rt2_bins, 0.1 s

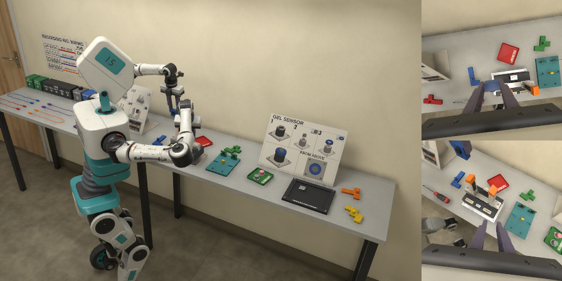R 456 -131 210, 26 35 -90, 81 -58 0, 27. L 482 122 251, 12 9 -99, 54 -84 -1, 41. Base. Camera -265 -1614 1178, 42 75 -51, 87 -48 2

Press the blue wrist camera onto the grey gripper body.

0 128 128 128 128 128 128 202 140 116 127 127 130 127 193 128 128 128
